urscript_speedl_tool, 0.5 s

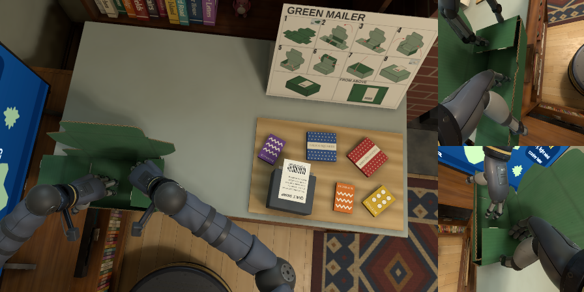R -201 966 123, -1 100 0, -78 -1 62, 51, tips 18 14 124, 21 80 126, 4 79 125, -12 81 121, -27 83 109. L -364 1020 85, -25 96 -14, -80 -29 -52, 96, tips 16 18 121, 21 -104 125, 0 -119 121, -12 -107 122, -28 -103 103. Base. Camera 1214, 0 97 24, 100 0 0

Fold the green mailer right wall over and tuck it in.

speedl(in_tool([0.013, -0.006, 0.023, -0.28, 0.03, -0.56]), a=5) # right
rq_move(115) # right
set_thumb([-0.005, 0.000, 0.000]) # right
set_index([0.000, 0.000, 0.000]) # right
set_middle([0.000, 0.000, 0.000]) # right
set_ring([0.000, 0.000, 0.000]) # right
set_little([0.000, 0.000, 0.000]) # right
speedl(in_tool([0.000, 0.000, 0.000, 0.00, 0.00, 0.00]), a=5) # left
rq_move(0) # left
set_thumb([0.000, 0.000, 0.000]) # left
set_index([0.000, 0.000, 0.000]) # left
set_middle([0.000, 0.000, 0.000]) # left
set_ring([0.000, 0.000, 0.000]) # left
set_little([0.000, 0.000, 0.000]) # left
set_base([0.000, 0.000, 0.000])
